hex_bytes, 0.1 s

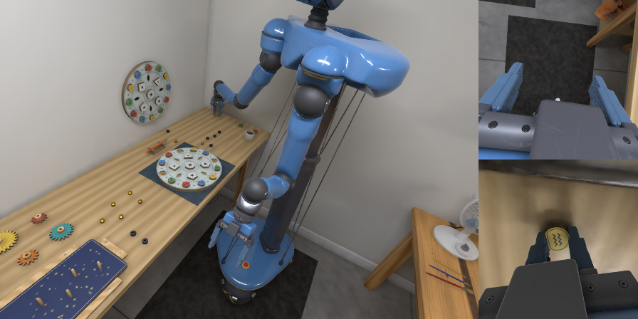R -37 857 1645, 2 99 11, 98 0 -21, 29. L 63 693 420, -28 85 -44, -84 0 55, 94. Base. Camera 880, 9 61 79, 99 -15 0

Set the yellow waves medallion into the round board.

7C07F676A7F180778CD2A800800800800800800000800800800
